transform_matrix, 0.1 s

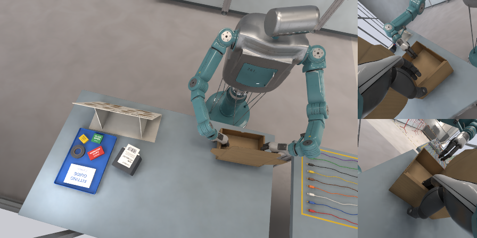R 570 -130 887, 2 3 -100, 5 100 3, 40, tips 15 19 124, 21 74 125, 4 74 125. L 579 134 975, 1 0 -100, 1 100 0, 34, tips 15 -22 124, 21 -71 125, 4 -72 125. Base. Camera 978 -316 2056, -39 -7 -92, -24 97 3
right matrix: -0.999 0.046 0.021 0.570 0.046 0.999 0.025 -0.130 -0.020 0.026 -0.999 0.887; gripper: 0.040; thumb: 0.015 0.019 0.124; index: 0.021 0.074 0.125; middle: 0.004 0.074 0.125
left matrix: -1.000 0.006 0.008 0.579 0.006 1.000 -0.003 0.134 -0.008 -0.003 -1.000 0.975; gripper: 0.034; thumb: 0.015 -0.022 0.124; index: 0.021 -0.071 0.125; middle: 0.004 -0.072 0.125
base: 0.000 0.000 0.000

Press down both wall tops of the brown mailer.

right matrix: -0.999 0.046 0.021 0.571 0.046 0.999 0.025 -0.130 -0.020 0.026 -0.999 0.887; middle: 0.004 0.074 0.126
left matrix: -1.000 0.007 0.008 0.579 0.007 1.000 -0.003 0.134 -0.008 -0.003 -1.000 0.975; thumb: 0.015 -0.023 0.124; middle: 0.004 -0.071 0.125
